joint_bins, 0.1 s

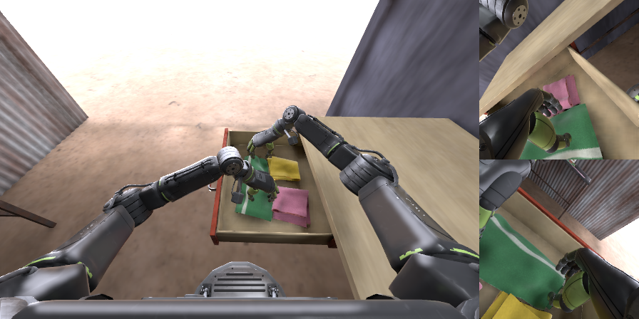R joints 67 20 -63 51 96 -74 -68, 584 -93 752, 0 0 -100, 1 100 0, 44, tips 15 17 124, 21 76 125, 4 76 125, -13 77 122, -27 79 109. L joints 49 16 -65 101 64 -70 -18, 378 -79 745, 0 0 -100, -2 100 0, 48, tips 15 -15 124, 21 -78 125, 4 -79 125, -12 -79 122, -28 -82 109. Torso joints 313. Base. Head 0 49. Camera 101 -1 1278, 66 0 -75, 0 -100 0

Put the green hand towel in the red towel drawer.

127 127 128 125 128 128 124 119 128 128 128 128 128 128 128 128 128 128 128 128 128 128 128 127 127 127 126 127 130 126 129 128 128 128 128 128 128 128 128 128 128 128 128 128 128 128 128 128 128 128 128 128
